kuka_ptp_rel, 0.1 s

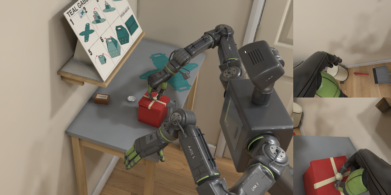R joints 61 100 -56 141 75 -53 35, 356 -309 980, 8 3 -100, 97 25 8, 8, tips 15 31 124, 16 62 125, 6 44 65, -10 42 57, -22 41 52. L joints 106 48 -73 117 78 -97 66, 452 168 1114, 0 0 -100, -100 0 0, 96, tips 15 12 123, 21 -106 124, 4 -106 125, -13 -107 122, -28 -104 102. Torso joints 378. Base. Camera 573 978 2086, -11 -75 -65, -99 10 5

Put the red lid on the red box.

R: PTP_REL {A1 -0.26, A2 -0.37, A3 -0.09, A4 -0.25, A5 -0.22, A6 -0.47, A7 0.45}
R: GRIP(0.0)
